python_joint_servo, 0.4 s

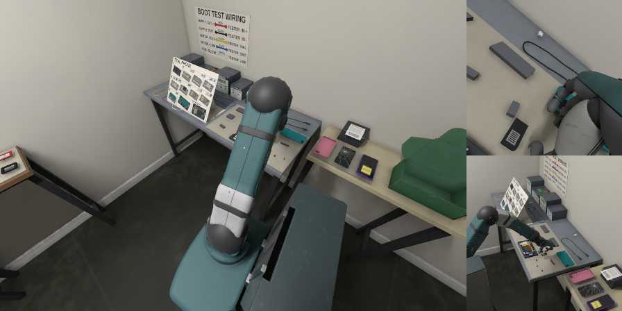R joints 85 34 104 4 13, 140 -601 897, 14 -2 -99, -9 -100 1, 29, tips 16 16 107, 16 78 108, 6 44 74. Torso joints 592. Base. Head -59 50. Camera -20 107 1540, 33 -55 -77, -86 -51 0
arm.servo_j([1.477, 0.589, 1.816, 0.074, 0.227])
arm.gripper.move(0.029)
arm.move_thumb(0.016, 0.016, 0.107)
arm.move_index(0.016, 0.078, 0.108)
arm.move_middle(0.006, 0.044, 0.074)
torso.move(0.592)
base.move(0.000, 0.000, 0.000)
head.move(-1.035, 0.874)

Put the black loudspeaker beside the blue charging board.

arm.servo_j([1.492, 0.642, 1.813, 0.026, 0.212])
arm.gripper.move(0.030)
head.move(-1.033, 0.875)
